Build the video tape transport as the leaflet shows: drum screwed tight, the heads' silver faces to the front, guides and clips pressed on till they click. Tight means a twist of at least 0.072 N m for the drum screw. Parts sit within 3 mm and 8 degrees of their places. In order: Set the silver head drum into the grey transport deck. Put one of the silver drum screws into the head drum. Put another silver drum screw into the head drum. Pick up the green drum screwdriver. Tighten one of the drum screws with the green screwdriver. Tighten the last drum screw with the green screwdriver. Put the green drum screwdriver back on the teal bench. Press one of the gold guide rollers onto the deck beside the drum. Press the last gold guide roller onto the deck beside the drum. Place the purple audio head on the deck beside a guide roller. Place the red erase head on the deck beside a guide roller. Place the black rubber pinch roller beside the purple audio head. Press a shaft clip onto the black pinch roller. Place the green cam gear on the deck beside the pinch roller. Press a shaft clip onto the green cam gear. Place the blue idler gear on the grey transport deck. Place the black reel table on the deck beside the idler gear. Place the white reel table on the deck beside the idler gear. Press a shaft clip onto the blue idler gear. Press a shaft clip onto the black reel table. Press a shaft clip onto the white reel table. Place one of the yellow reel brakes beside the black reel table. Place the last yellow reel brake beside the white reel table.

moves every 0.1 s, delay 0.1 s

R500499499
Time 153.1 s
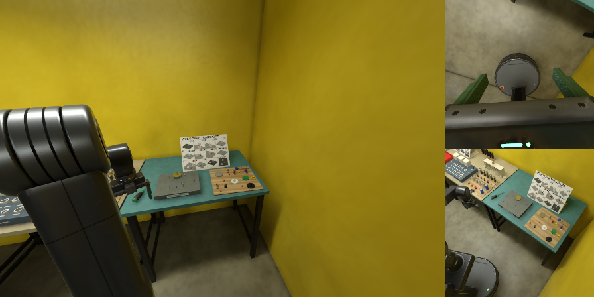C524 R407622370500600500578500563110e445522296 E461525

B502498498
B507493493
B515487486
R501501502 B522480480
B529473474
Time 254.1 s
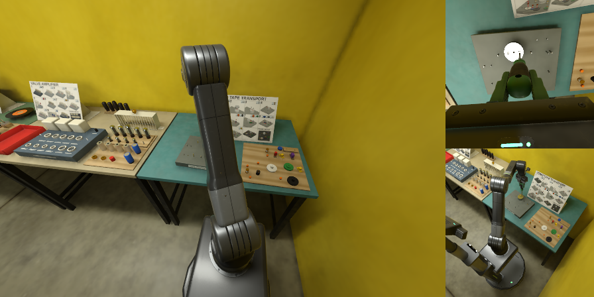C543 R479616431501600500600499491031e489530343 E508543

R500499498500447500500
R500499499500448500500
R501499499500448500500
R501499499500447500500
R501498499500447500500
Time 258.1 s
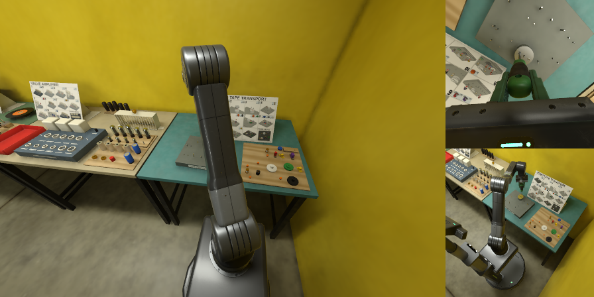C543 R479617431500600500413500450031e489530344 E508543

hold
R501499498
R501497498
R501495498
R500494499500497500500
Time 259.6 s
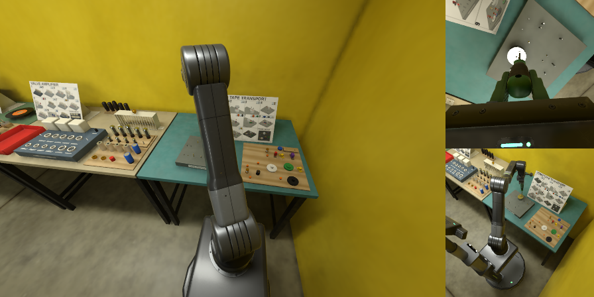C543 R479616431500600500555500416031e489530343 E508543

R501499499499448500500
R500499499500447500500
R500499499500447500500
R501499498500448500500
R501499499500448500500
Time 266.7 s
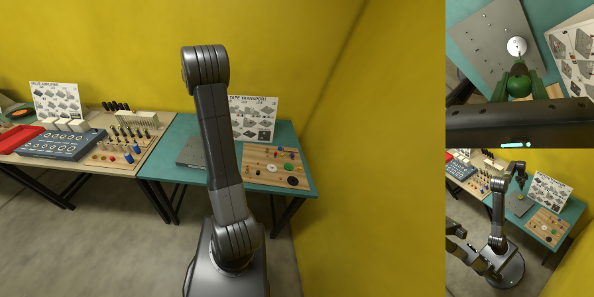C543 R479616431500600500544500590031e489530343 E508543

R500499499500448500500
R501499499500448500500
R501499498500451500500
R501502498500469501500
R501504499
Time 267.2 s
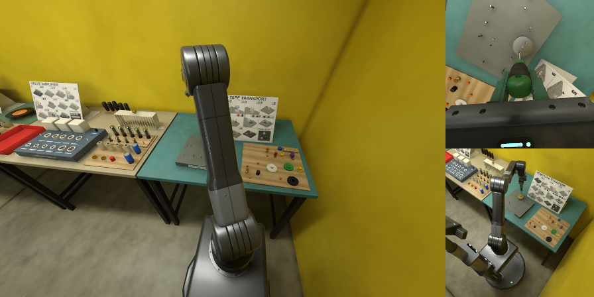C543 R479616431501600500449500586031e489530343 E508543

R501504499
R500503499501504500500
R500502499500522500500
R500502499500542500500
R501501499500551500500
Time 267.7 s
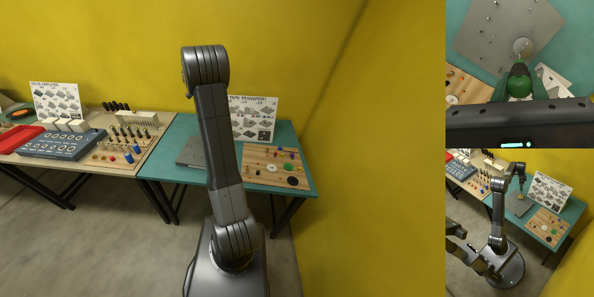C543 R479618431500600500454500589031e489530344 E508543

R501501499500553500500
R501501499500554500500
R501501499500554500500
R501501499500553500500
R501501499500553500500
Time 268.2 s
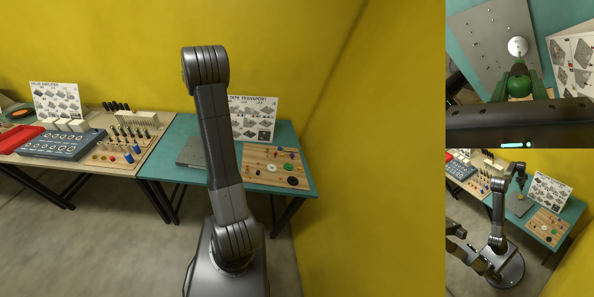C543 R479618432500600500549500587031e489530344 E508543

R501501498500553500500
R501501498500554500500
R501501498500554500500
R501501499500553500500
R501501499500553500500
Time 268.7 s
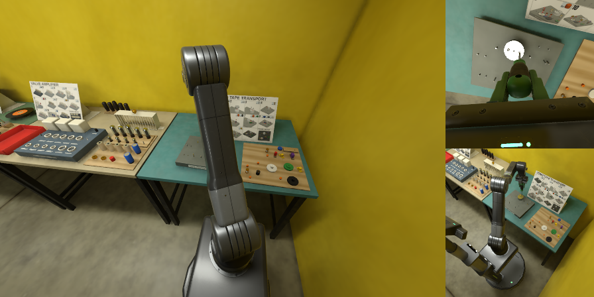C543 R479618431500600500600500506031e489530344 E508543

R501501498500554500500
R500501498500554500500
R500501498500553500500
R500501498500553500500
R501501498500554500500
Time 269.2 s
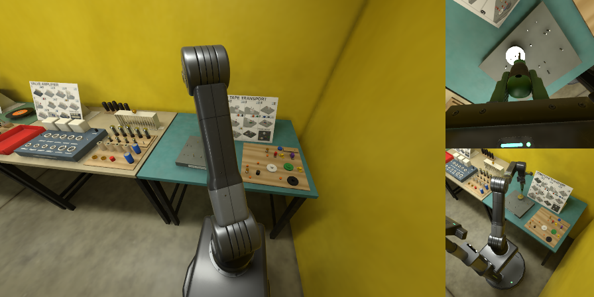C543 R479618431500600500558500419031e489530344 E508543

R501501498500554500500
R501501498500553500500
R500501498500553500500
R500501499500553500500
R500501499500553500500
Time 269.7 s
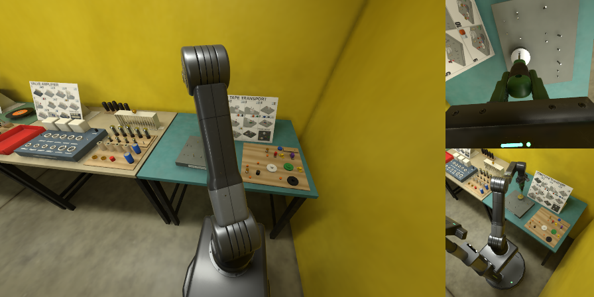C543 R479618431500600500462500407031e489530344 E508543

R500501499500550500500
R500501498500532500500
hold
hold
hold
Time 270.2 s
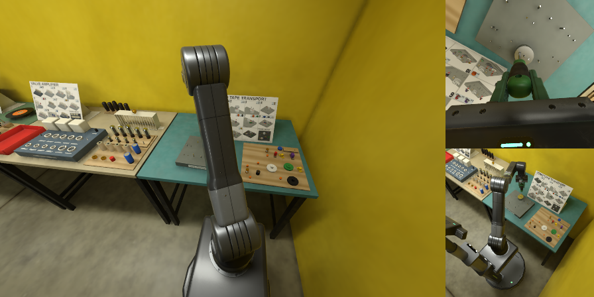C543 R479618431500600500413500451031e489530344 E508543

R501499499
R501497499
R501495498
R501493498501497500500
R501495498500478500500
R500498499500458500500
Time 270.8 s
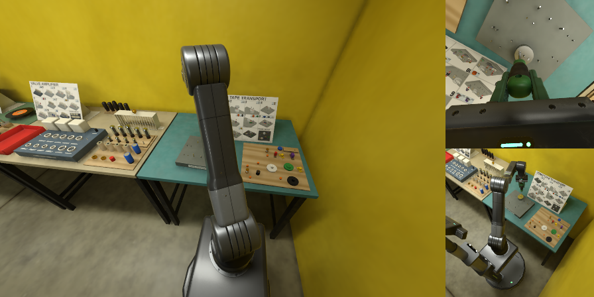C543 R479616431500600500414500450031e489530343 E508543

R501500500500449500500
R501499499500447500500
R501499499500447500500
R501499499500448500500
R501499499500448500500
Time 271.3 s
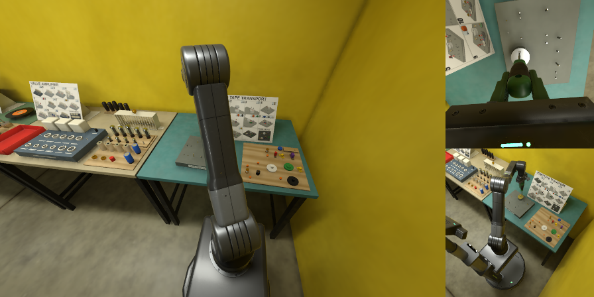C543 R479616431500600500488500401031e489530343 E508543

R501499499499448500500
R501499499499447500500
R501499499500447500500
R501498498500448501500
R500498498500447500500
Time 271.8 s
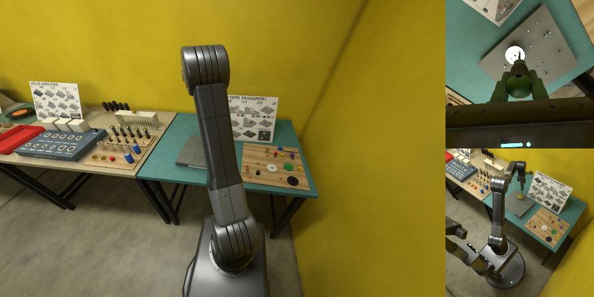C543 R479616431501600500577499436031e489530343 E508543

R500499499500447500500
R500499499500448500500
R501499499500448500500
R501499499500447500500
R501499499500447500500
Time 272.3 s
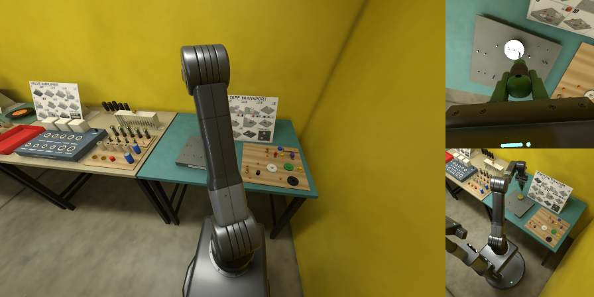C543 R479616431500600500595500530031e489530343 E508543

R500499499500447500500
R500499499500447500500
R501499499500448500500
R501499499500448500500
R501499499500447500500
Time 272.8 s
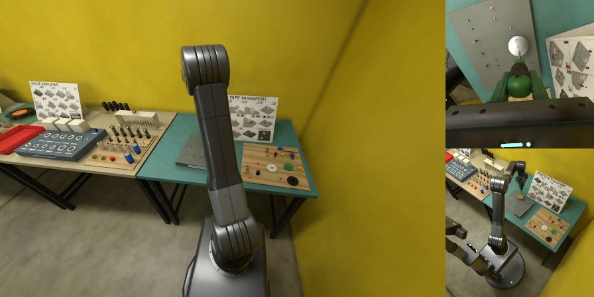C543 R479616431500600500525500597031e489530343 E508543

R500499498500447500500
R500499498500451501500
R501501499500470501500
R501504499500490500500
R501504499
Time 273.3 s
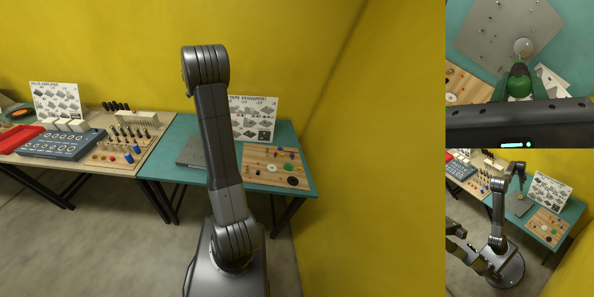C543 R479616431500600500443500582031e489530344 E508543

R500502499501503500500
R501502499500523500500
R501502499500543500500
R501501499500552500500
R501501499501554500500
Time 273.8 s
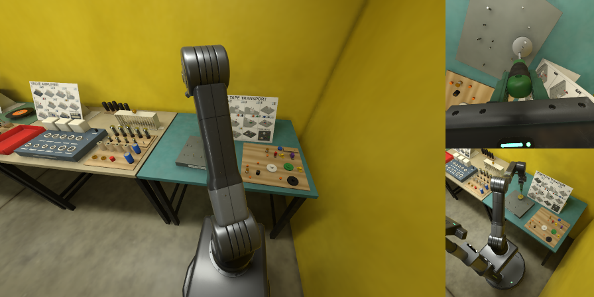C543 R479618431500600500471500596031e489530344 E508543

R501501499500554500500
R501501499500554500500
R501501499500554500500
R501501498500554500500
R501501499500554500500
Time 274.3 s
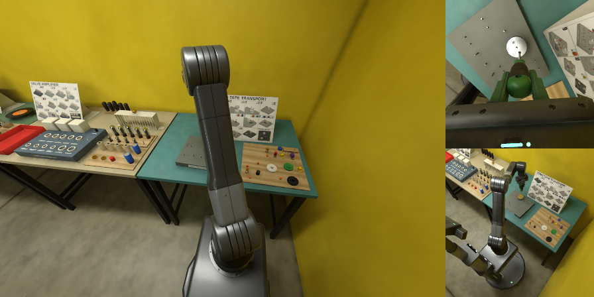C543 R479618432500600500567500575031e489530344 E508543

R501501499500555500500
R501501498500555500500
R501501498500554499500
R500501498500554499500
R501501498500554500500
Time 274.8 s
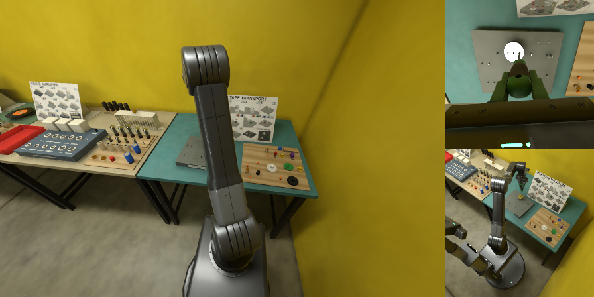C543 R479618431500600500598500481031e489530344 E508543

R501501498500554500500
R501501498500554500500
R500501498500554500500
R501501498500554500500
R501501499500554500500
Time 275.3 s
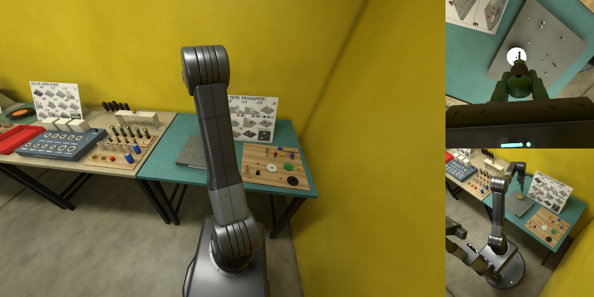C543 R479618431500600500535500406031e489530344 E508543

R501501499500553500500
R500501498500545500500
R500501498500536500500
R500501498500527500500
R501501499500519500500
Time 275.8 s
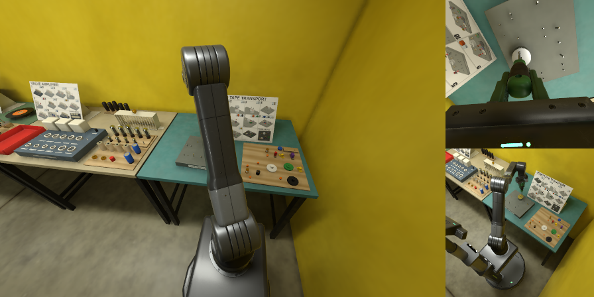C543 R479618431500600500450500413031e489530344 E508543

R501501499500510500500
R501501498500504500500
hold
hold
R500501499500509500500
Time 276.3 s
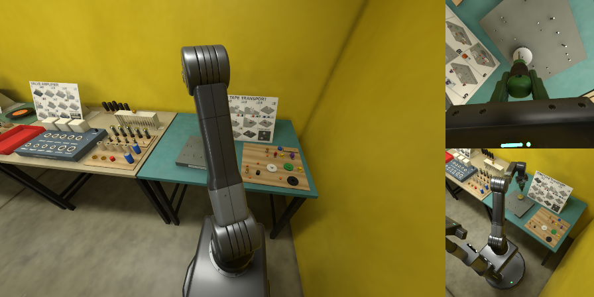C543 R479618431500600500436500423031e489530344 E508543

R500501499500517500500
R500501499500513500500
hold
hold
R501501498500507500500
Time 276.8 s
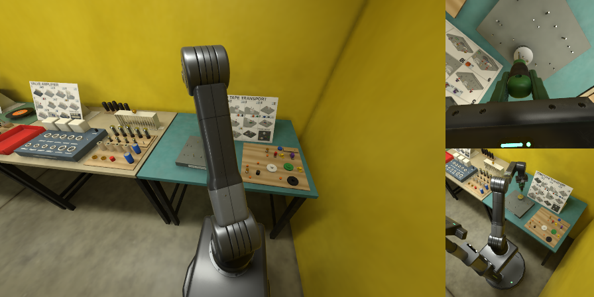C543 R479618431500600500425500434031e489530344 E508543

R501501498500511500500
R500501498500508500500
R500501499500504500500
hold
hold
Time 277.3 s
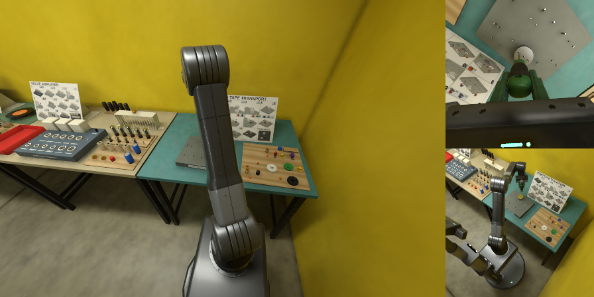C543 R479618431500600500419500442031e489530344 E508543

R501496498
R501490498
R501485498
R501480498500497500500
R501482498501479500500
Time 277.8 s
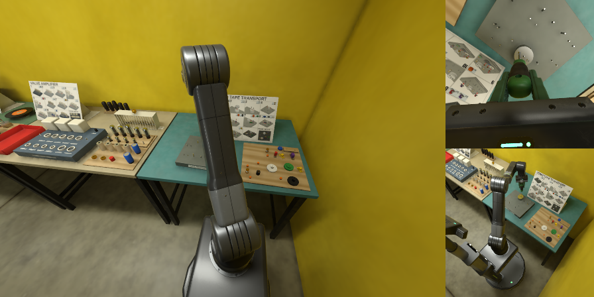C543 R479617430500600499418500442031e489530342 E508543

R501497499500458500500
R500502500499449500500
R501501500499448500500
R501499498500448500500
R501499498500448501500
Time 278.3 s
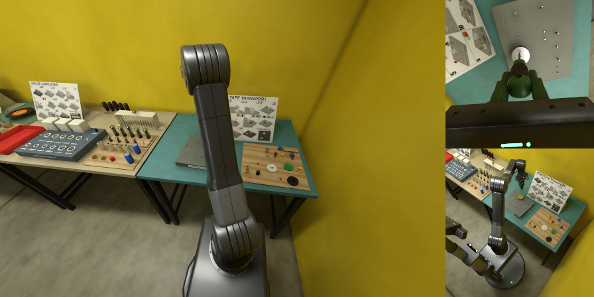C543 R479613431500600499477500403031e489529343 E508543

R500499498500448501500
R501499499500448500500
R501499499500448500500
R501499499500448500500
R501499499500448500500
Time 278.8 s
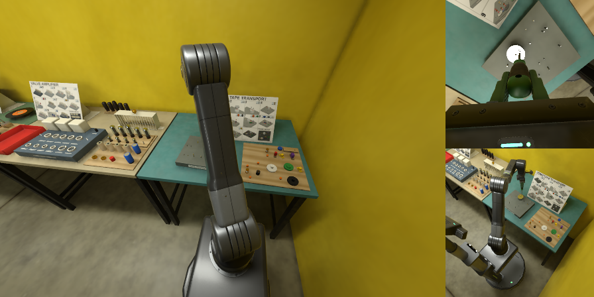C543 R479613431500600500569500428031e490529342 E508543

R501499499500448500500
R500499499500448500500
R500499499500448500500
R501499498500448500500
R501499498500448500500
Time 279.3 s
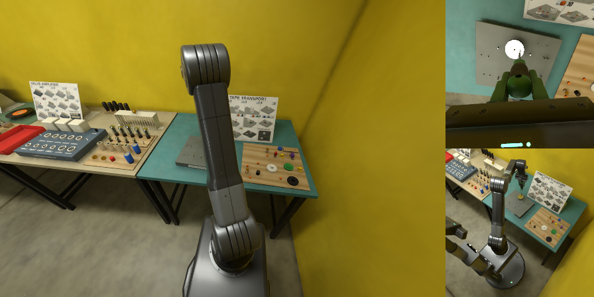C543 R478613431500600500598500519031e489529343 E508543

R501499499500448500500
R501499499500448500500
R501499499500448500500
R501499499500448500500
R500499499500448500500
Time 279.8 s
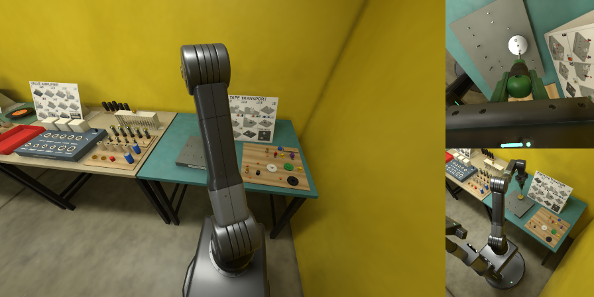C543 R479613431500600500538500593031e489529343 E508543

R500499499500448500500
R501498499500448501500
R501498498500448501500
R501499498501448500500
R501499499501448500500
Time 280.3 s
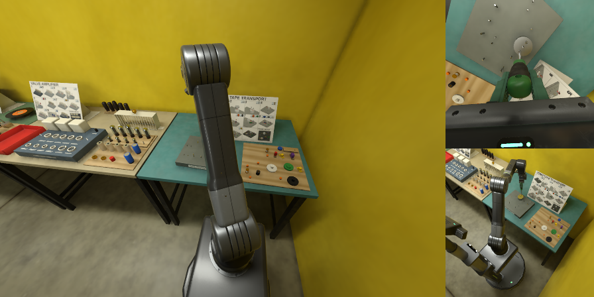C543 R479613431500600500443500582031e490529342 E508543

R501499499500448500500
R499499499500450500500
R491499501500463500500
R483499502500476500500
R480501503500482500500
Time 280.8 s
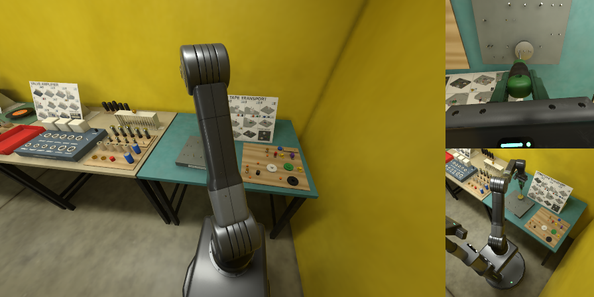C543 R477613431500600500400500506031e489529343 E508543

R483502502500485501500
R491501501500491501500
hold
hold
R501499498
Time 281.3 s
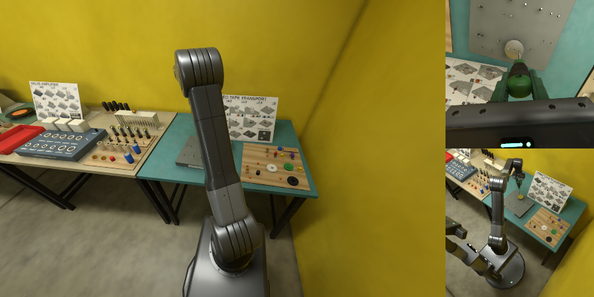C543 R470614433500600500401500484031e486531345 E508543

R501500498
R501503499
R501505499
R501505499
R500504499
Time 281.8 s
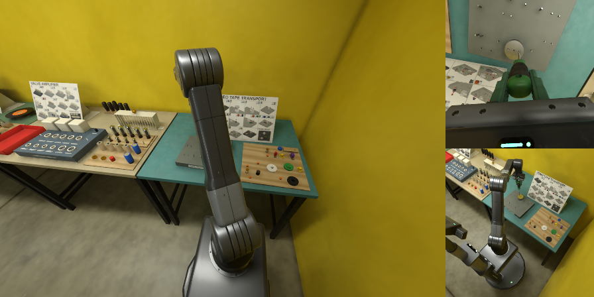C543 R470616433500600500401500484031e486532345 E508543

R500504499
R501503499500504500500
R501502499500522500500
R501502499500541500500
R501502499500550500500
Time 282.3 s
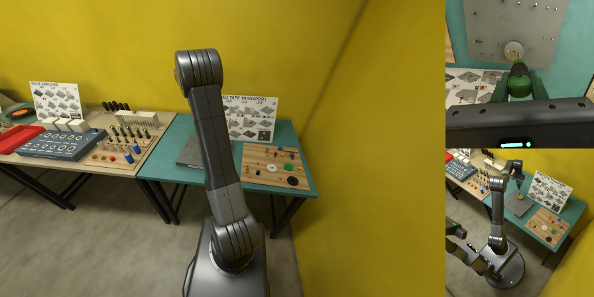C543 R470617433500600500400500507031e485532346 E508543

R501502499500552500500
R501502499500552500500
R501502499500552500500
R501502499500552500500
R501502499500552500500
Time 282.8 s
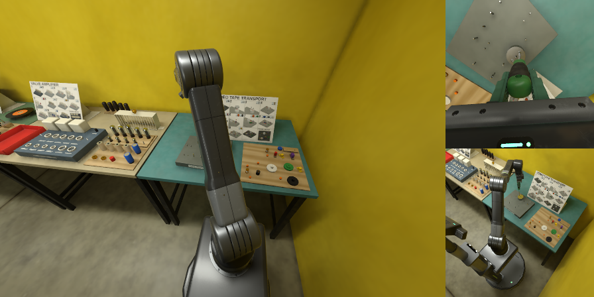C543 R470617433500600500450500586031e485532346 E508543

R501502499500552500500
R501502499500552500500
R501502499500552500500
R501502499500552500500
R501502498500552500500
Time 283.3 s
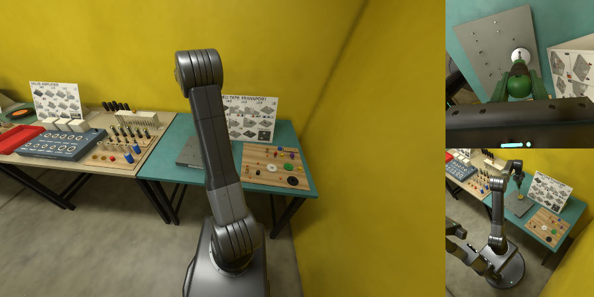C543 R470617433500600500544500590031e485532346 E508543

R501502498500552500500
R501502498500552500500
R501502499500552500500
R501502499500552500500
R501502499500552500500
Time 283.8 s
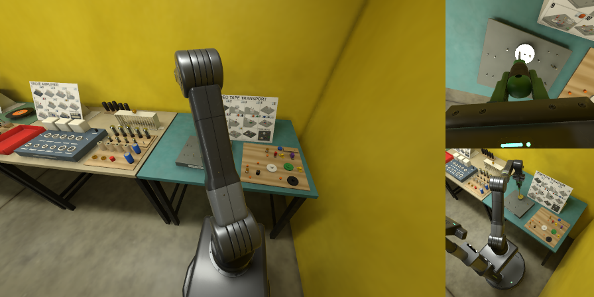C543 R470617433500600500599500513031e485532346 E508543

R501502498500552500500
R501502498500552500500
R500502498500552500500
R500502499500552500500
R501502499500552500500
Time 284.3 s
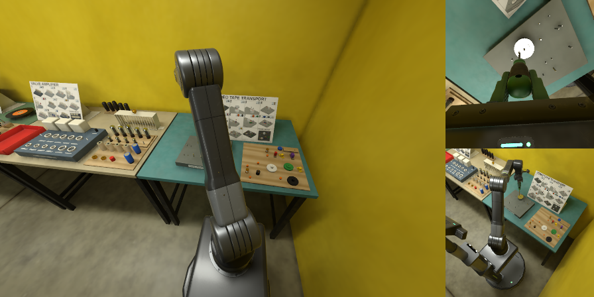C543 R470617433500600500566500425031e485532346 E508543

R501502498500552500500
R501502498500552500500
R500502498500552500500
R500502499500552500500
R500502499500552500500
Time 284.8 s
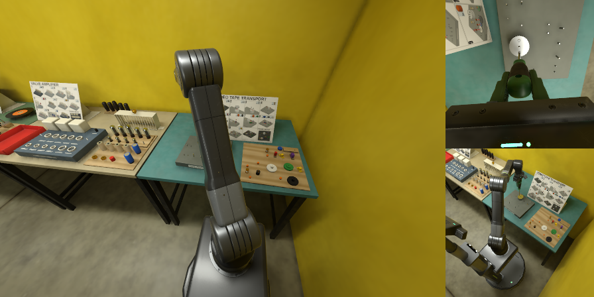C543 R470617433500600500475500403031e485532346 E508543

R501502499500552500500
R501502498500549500500
R501502498500531500500
hold
R501502499500502500500
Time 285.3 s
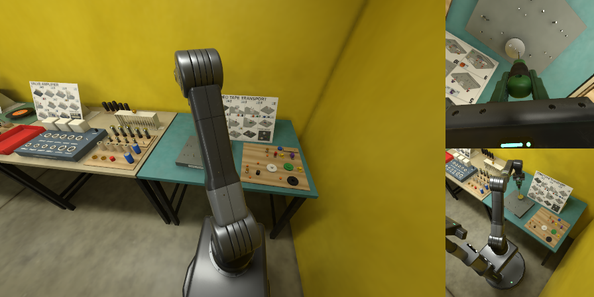C543 R470617433500600500415500447031e485532346 E508543

hold
R501501499
R500499498
R500497498
R501495498
R501493499500496501500
